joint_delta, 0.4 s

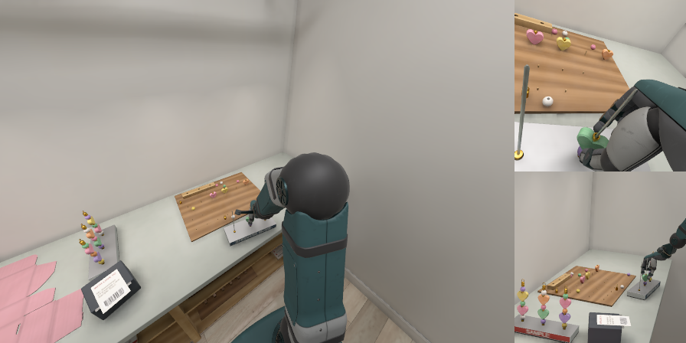R joints 12 11 136 -7 24, 512 -65 81, 13 22 -97, 86 -51 0, 14, tips 15 27 124, 15 67 125, 7 44 70. Torso joints 568. Base. Camera 20 135 717, 74 -35 -57, -43 -90 0

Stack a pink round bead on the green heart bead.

R500443485572500501t500499500i500502500m499500503 B500500500
